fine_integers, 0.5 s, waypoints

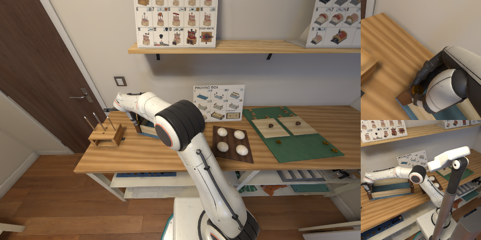R 636 471 1009, -1 2 -100, 99 11 -1, 19, tips 20 46 177, 34 85 178, 8 86 178, -14 61 79, -31 59 72. Base. Head 0 44. Camera 24 158 1615, 72 0 -70, 0 -100 0
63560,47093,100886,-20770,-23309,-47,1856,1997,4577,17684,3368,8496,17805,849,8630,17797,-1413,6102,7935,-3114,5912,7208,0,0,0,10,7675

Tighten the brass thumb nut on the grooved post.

63789,47230,100968,-28119,-14041,35,348,2473,6470,17086,3290,7819,17550,836,7888,17463,-1433,6143,7902,-3056,5909,7210,-4,10,1,15,7674
